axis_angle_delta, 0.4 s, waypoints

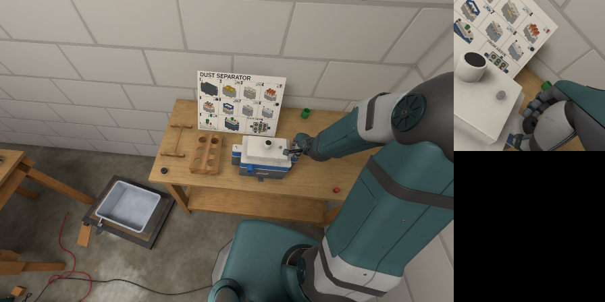R 488 76 156, 1 0 -100, 99 14 1, 34, tips 16 25 124, 21 70 125, 5 77 126. Base. Head 21 58. Camera 5 199 826, 49 18 -85, 35 -94 0

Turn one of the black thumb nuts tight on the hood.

position: 1.6 -3.0 0.0; rotation: 0.02 0.01 -1.00 3.9; gripper: 3.1; thumb: -0.1 -0.2 0.0; index: 0.0 -0.2 0.1; middle: -0.1 -0.8 -0.1
base: 0.0 0.0 0.0
